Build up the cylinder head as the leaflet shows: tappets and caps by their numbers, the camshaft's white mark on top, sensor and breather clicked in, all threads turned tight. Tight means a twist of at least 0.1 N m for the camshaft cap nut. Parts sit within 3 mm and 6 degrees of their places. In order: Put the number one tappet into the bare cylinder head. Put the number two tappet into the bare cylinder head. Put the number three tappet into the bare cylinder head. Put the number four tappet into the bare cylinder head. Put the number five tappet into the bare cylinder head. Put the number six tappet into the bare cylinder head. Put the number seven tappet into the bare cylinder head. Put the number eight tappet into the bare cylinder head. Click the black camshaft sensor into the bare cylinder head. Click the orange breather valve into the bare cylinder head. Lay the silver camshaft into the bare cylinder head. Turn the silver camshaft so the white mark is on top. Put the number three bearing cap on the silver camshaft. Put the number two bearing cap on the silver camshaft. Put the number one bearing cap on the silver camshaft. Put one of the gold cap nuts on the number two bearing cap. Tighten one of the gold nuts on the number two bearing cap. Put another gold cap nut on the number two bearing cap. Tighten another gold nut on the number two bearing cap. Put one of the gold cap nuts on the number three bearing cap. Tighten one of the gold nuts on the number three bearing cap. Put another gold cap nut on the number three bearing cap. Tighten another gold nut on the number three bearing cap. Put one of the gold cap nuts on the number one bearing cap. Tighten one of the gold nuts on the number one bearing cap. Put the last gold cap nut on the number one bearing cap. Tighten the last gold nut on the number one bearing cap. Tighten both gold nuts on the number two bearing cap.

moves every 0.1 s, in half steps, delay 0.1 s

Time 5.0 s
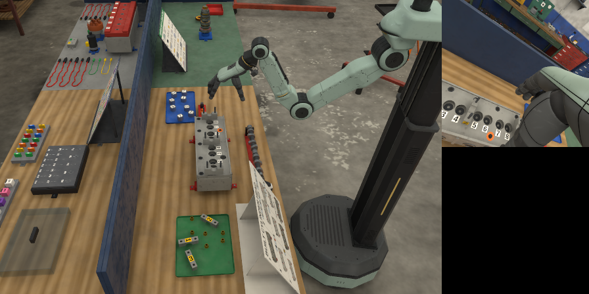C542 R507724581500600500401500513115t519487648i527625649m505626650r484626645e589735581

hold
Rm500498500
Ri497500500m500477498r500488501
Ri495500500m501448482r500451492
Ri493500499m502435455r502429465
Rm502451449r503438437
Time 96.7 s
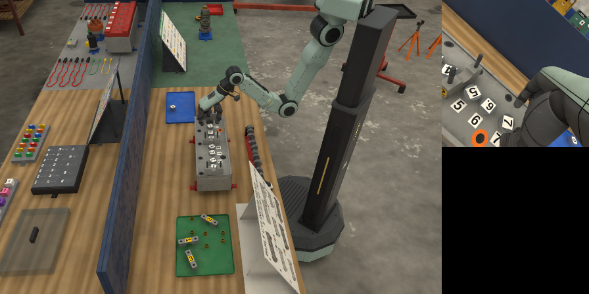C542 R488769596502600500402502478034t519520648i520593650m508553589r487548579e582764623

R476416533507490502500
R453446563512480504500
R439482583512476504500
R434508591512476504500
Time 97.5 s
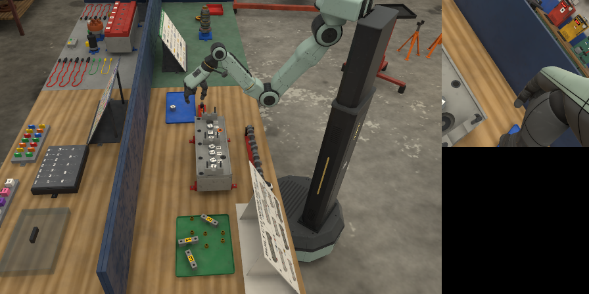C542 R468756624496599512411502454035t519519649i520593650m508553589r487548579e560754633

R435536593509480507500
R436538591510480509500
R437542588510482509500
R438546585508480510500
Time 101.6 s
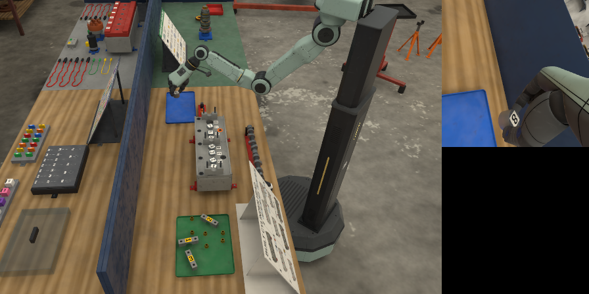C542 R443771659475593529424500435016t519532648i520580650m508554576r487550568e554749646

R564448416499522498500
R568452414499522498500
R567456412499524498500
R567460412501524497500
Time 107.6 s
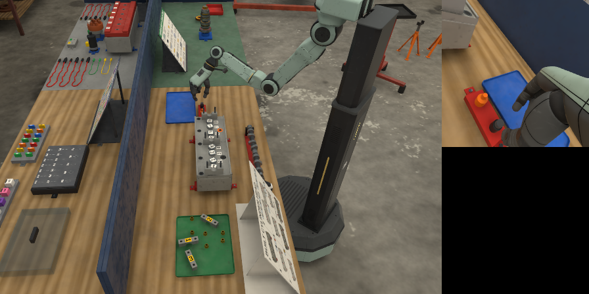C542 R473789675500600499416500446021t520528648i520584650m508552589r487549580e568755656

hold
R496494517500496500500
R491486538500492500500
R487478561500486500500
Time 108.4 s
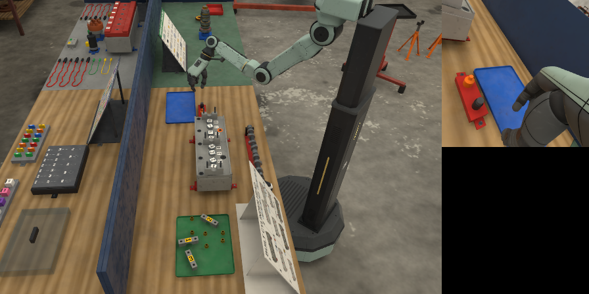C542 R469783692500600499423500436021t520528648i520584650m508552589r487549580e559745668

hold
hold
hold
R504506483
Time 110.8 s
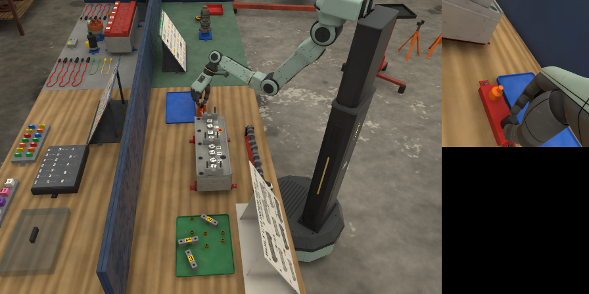C542 R475798673500600500426500433009t519536648i521575650m508552589r487549580e568755657

Rt500503500i500496500
Rt500503500i500496500
Rt500503500i501496500
R500500500500498500500t500501500i500498500
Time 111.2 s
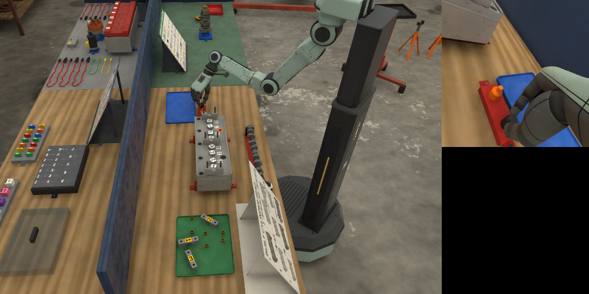C542 R475798673500600500426500433005t519538648i521572650m508552589r487549580e568755657

Rt501507498i501493497m500500498r500500498
Rt501512496i502488495m500500496r500500496
Rt501514496i502487495
Rt501514496i502487496m500500496r500500496
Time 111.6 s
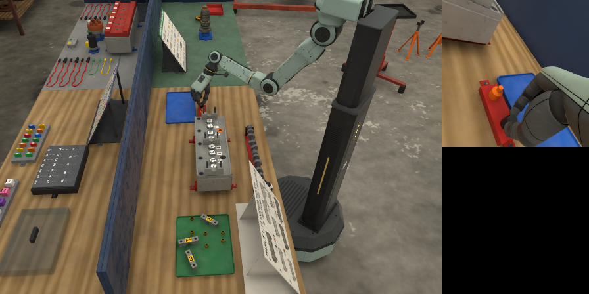C542 R475798673500600500427500432002t520540648i522570649m508552587r487549577e568754657

Rm500500496r500500497
R500498500m500500496r500500497
R500486500502502499500i502486495m500500496r500500497
R500472500
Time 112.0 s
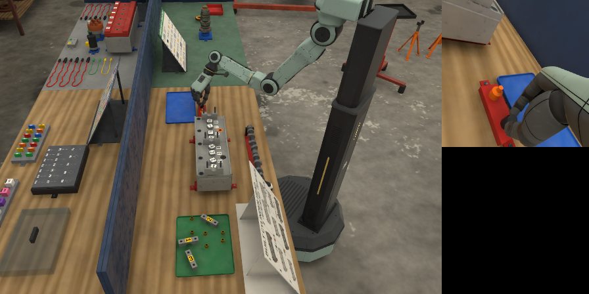C542 R475797673500600500427500432002t519540648i521570650m508553582r487549573e568754657

R502462499500500500500m500500496r500501497
R500458500
R500456500t502513496m500500497r500501497
R500456500m500501498r500501498
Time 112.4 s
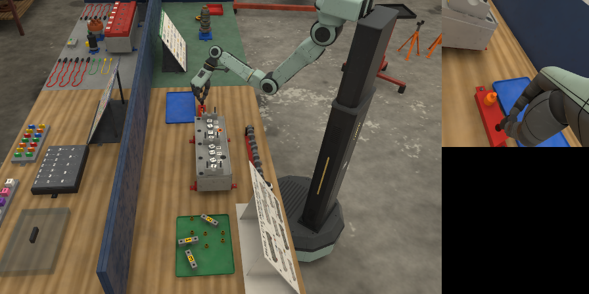C542 R475789673500600500426500432002t519540648i521570650m508553578r487550570e567754657

R502450499501500502500
R501438497501500504500m500501499r500502499
R503418486502500510500
R508400471503500514500
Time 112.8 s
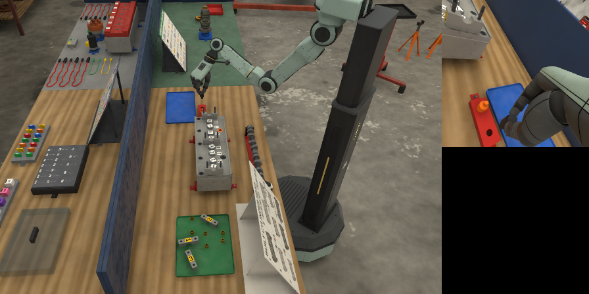C542 R475776673497600501426499433002t520540648i521570650m508554576r487551568e565753658

R516400451503500514500
R517408432501500513500
R519426414500498511500
R523442402499498509500
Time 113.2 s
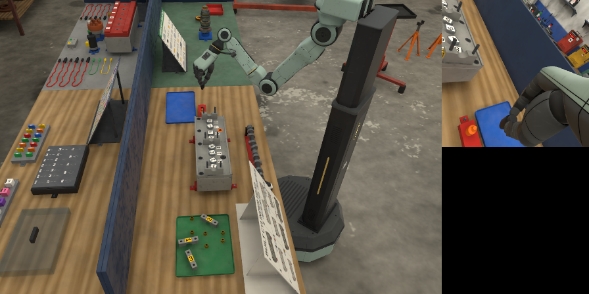C542 R478755661486599503427492433003t520540648i521570650m508554576r487552568e565754655

R526458394497500508500
R526468389496500506500
R526476388495498504500
R525478386495498504500
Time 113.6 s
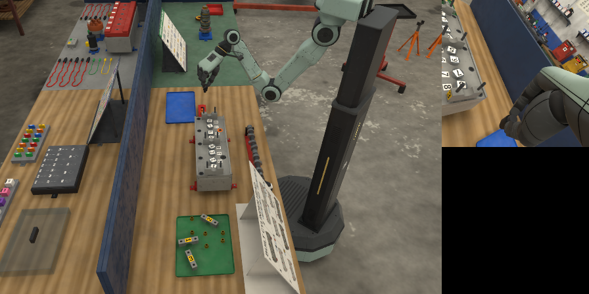C542 R483746637480598502427487432003t520540648i521570650m508554576r487552568e568757646

R523480386495500504500
R524480388
R526480388496498500500
R526478388
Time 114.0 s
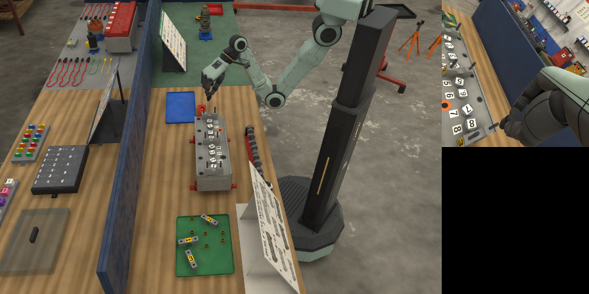C542 R489741612478598500428484433003t520540648i521570650m508554576r487552568e570759635

R524478388497498497500
R523478386496500495500
R523478386495500493500
R522478389497498493500
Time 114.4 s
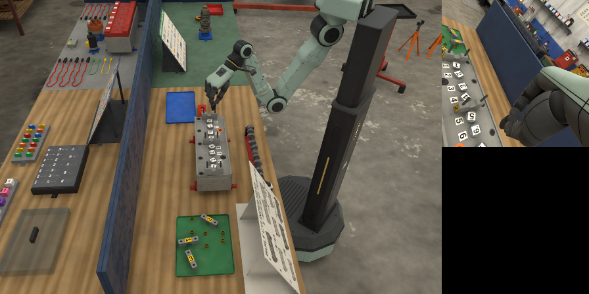C542 R494737587481598498428484433003t520540648i521570650m508554576r487552568e568758623

R522482389497498493500
R523488386498500490500
R523502386500500489500
R522520389499500487500
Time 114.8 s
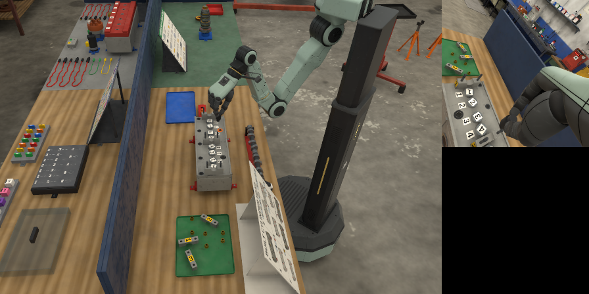C542 R500733562488599497427489433003t520540648i521570650m508554576r487552568e565754609

R517552410501500485500
R512582436504500483500
R504602466504500488500
R500610489
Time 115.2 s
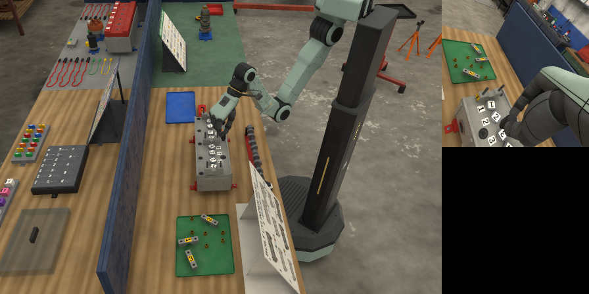C542 R504747544499600500426500433002t520540648i521570650m508554576r487552568e569754600

R501594502
R500568506
R500536504
R499514503
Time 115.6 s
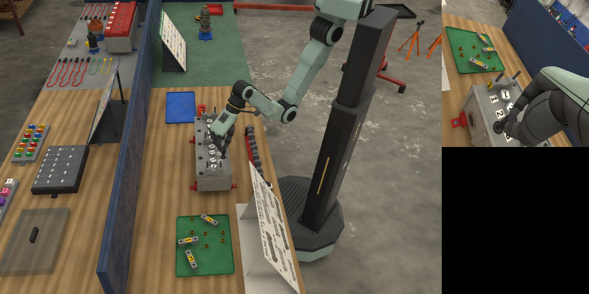C542 R504765544500600500426500433002t520540648i521570650m508554576r487552568e578760605

hold
hold
R503504501496500501500
R504510500493500505500
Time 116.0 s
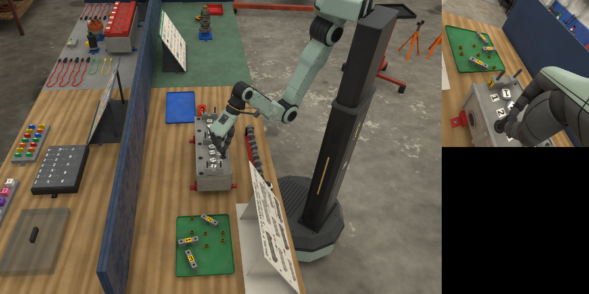C542 R504766544500600500426500433002t520540648i521570650m508554576r487552568e579760606

R503514501
R501514502
hold
hold
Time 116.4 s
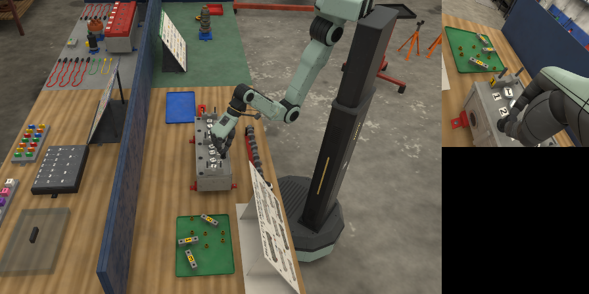C542 R504769544498600497426497433002t520540648i521570650m508554576r487552568e582762609

R500500500
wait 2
R500508500
R500518500
R500522500
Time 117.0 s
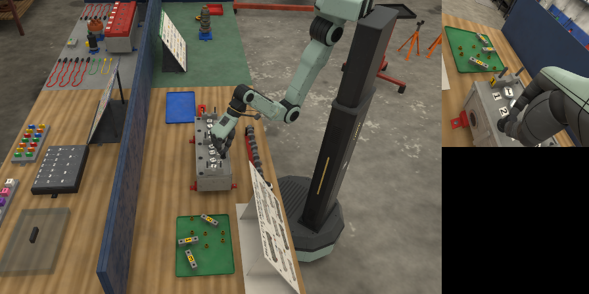C542 R504769544498600497426496433002t520540648i521570650m508554576r487552568e583762609

R500522500
R501528502
R501534502
R500534500
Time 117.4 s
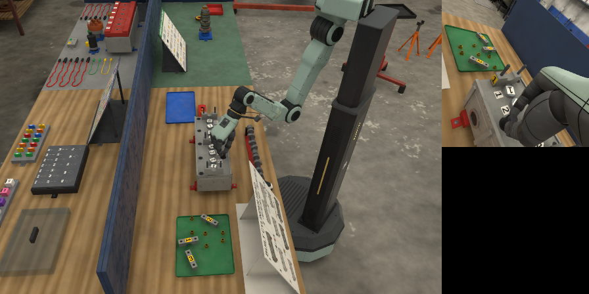C542 R504771544497600496426495433002t520541648i522570649m508554576r487552568e584763610

Rt501510498i502490497
Rt501504499i501495499m500500501r500499501
Ri501496499m500499503r500498503
Rm500499505r500498504
R501522502
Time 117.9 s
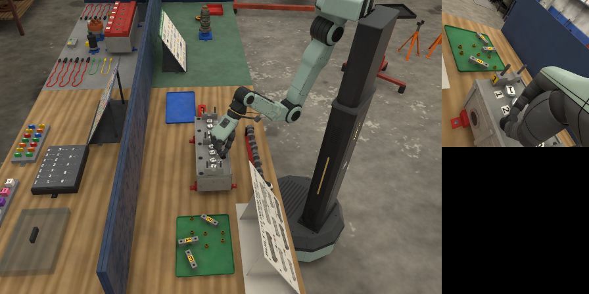C542 R504772544497600496426495433003t520540647i522570649m508554577r487551569e584763610

R501510502t500504500
R500500500m499500500
R500492500m500500498r500501499
R501492502
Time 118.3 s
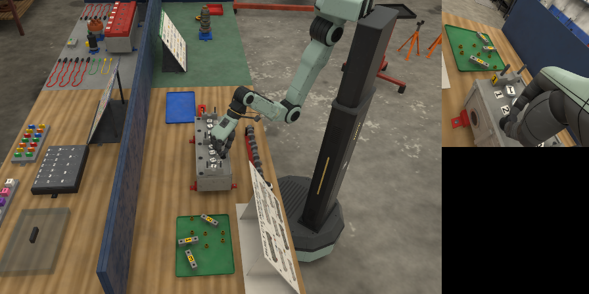C542 R504771544498600497426496433003t520540648i522571650m508553581r487550572e584763610

Rt500504499i500496499
Rt500503499
Rm500500501
R500496500t500502499i500497499
Rt500501500i500499500m500500501
Rt501500500i500501500m500500499
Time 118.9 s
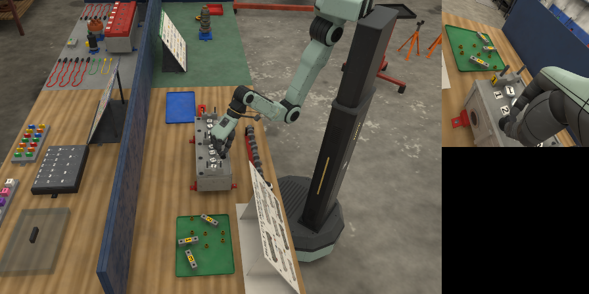C542 R504770544498600497426497433004t520539648i521571650m508553580r487551571e583763609

Rt500499500m500500499
Ri500501500
Rt500499500i500501500
Rt500497500i500503500
Rt500495500i499507500m500500502r500499503
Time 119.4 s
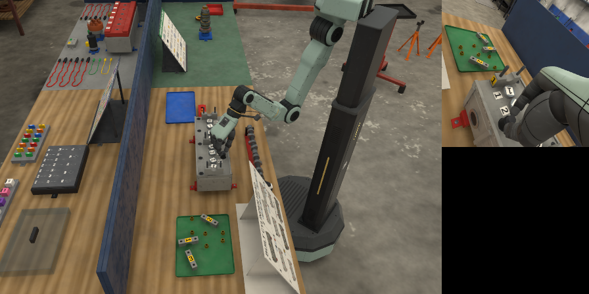C542 R504770544498600497426496433006t520538648i521573650m509553579r487551571e583762609

Rm500501504r500498505
Rm500500505r500499506
Rm499501505r500499505
Rm499500503r500499504
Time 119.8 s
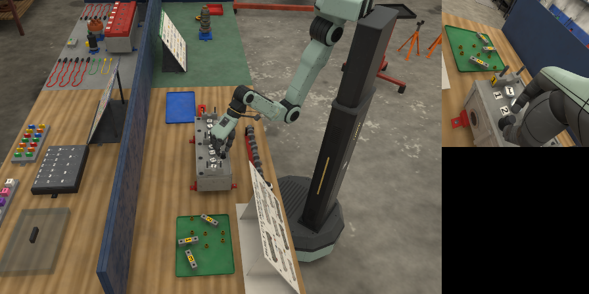C542 R504770544498600497426496433014t519533648i520580650m509553583r487549576e583762609

Rm500500503
Rm500500503
hold
Rm500500502
hold
R500496500t500498501i500501500m500499502
